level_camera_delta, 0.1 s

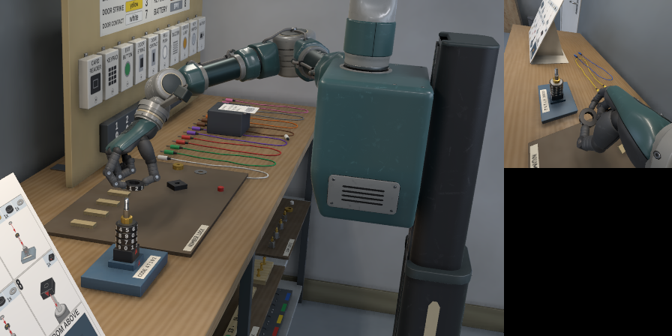R -197 491 1270, 19 93 -32, -82 -3 -58, 20, tips 17 22 107, 17 70 108, 7 44 64, -10 41 57, -22 41 52. Base. Camera 605, 2 32 95, 100 -6 0

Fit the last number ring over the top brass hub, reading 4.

R502469454499507499485t500505498i501494498m500501499r500501499l500500500 B500500500
